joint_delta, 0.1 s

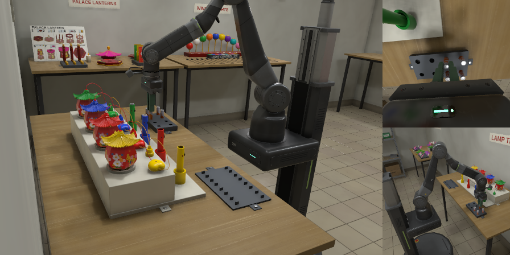R joints 21 35 87 0 58 -19, 491 -231 68, 0 0 -100, -2 -100 0, 13. Torso joints 365. Base. Camera 977 973 460, -46 -82 -34, -88 48 5

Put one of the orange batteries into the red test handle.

R485473499504519513488
